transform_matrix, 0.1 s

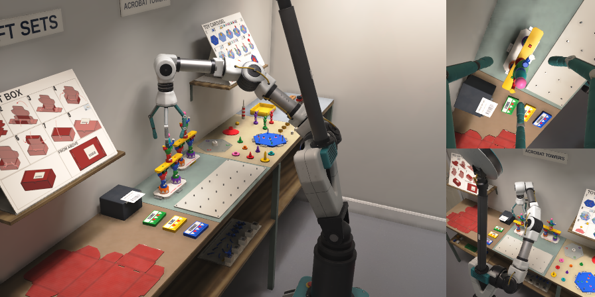R 694 48 222, 0 0 -100, -100 7 0, 104, tips 0 -58 200, 51 29 199, -51 29 199. Camera -229 1682 1002, 35 -84 -40, -92 -39 0
matrix: -0.069 -0.998 0.000 0.694 -0.998 0.069 0.000 0.048 0.000 0.000 -1.000 0.222; gripper: 0.104; thumb: 0.000 -0.058 0.200; index: 0.051 0.029 0.199; middle: -0.051 0.029 0.199

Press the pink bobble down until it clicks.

matrix: -0.068 -0.998 -0.001 0.678 -0.998 0.068 -0.002 0.048 0.002 0.001 -1.000 0.284; thumb: 0.000 -0.059 0.200; middle: -0.051 0.030 0.199
